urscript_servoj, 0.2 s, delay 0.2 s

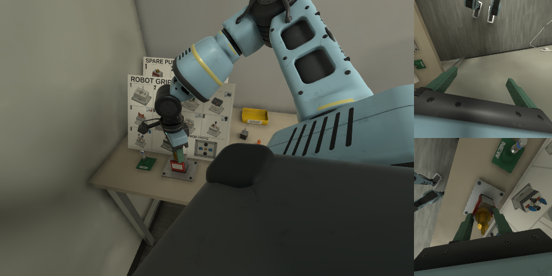R joints -24 135 22 111 109 -49 160, 454 -345 89, 0 0 -100, 88 -48 0, 45. L joints 169 17 -129 106 140 -67 59, 424 85 295, 0 0 -100, 0 100 0, 110. Torso joints 433. Base. Head -56 42. Camera 146 -69 530, 41 -61 -67, -83 -56 0
servoj([-0.4228, 2.3526, 0.3754, 1.9410, 1.9063, -0.8586, 2.7851]) # right
rq_move(151) # right
servoj([2.9414, 0.2924, -2.2578, 1.8525, 2.4374, -1.1662, 1.0371]) # left
rq_move(0) # left
set_torso([0.433])
set_base([0.000, 0.000, 0.0000])
set_head([-0.9791, 0.7394])

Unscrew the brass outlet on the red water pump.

servoj([-0.4221, 2.3532, 0.3753, 1.9410, 1.9070, -0.8593, 2.7859]) # right
rq_move(212) # right
